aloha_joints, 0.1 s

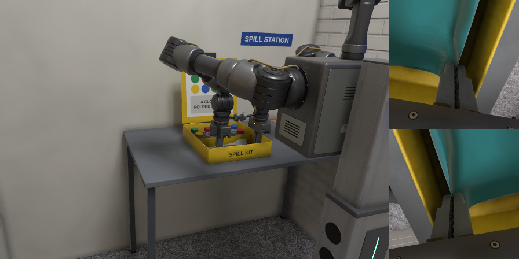R joints 100 -12 -114 97 -63 7 106, 417 56 853, 0 0 -100, 100 4 0, 2. L joints 104 34 -125 127 -62 -6 90, 409 247 852, 0 0 -100, -100 -4 0, 3. Torso joints 703. Base. Camera -639 727 1340, 89 -31 -33, -31 -95 4
[1.815, 0.591, -2.176, 2.223, -1.078, -0.108, 1.579, 0.02, 1.747, -0.202, -1.994, 1.696, -1.097, 0.117, 1.848, 0.02, 0.703, 0.000, 0.000, 0.000]

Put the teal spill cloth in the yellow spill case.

[1.816, 0.590, -2.176, 2.224, -1.079, -0.107, 1.581, 0.04, 1.754, -0.206, -2.002, 1.701, -1.086, 0.121, 1.853, 0.03, 0.703, 0.000, 0.000, 0.000]
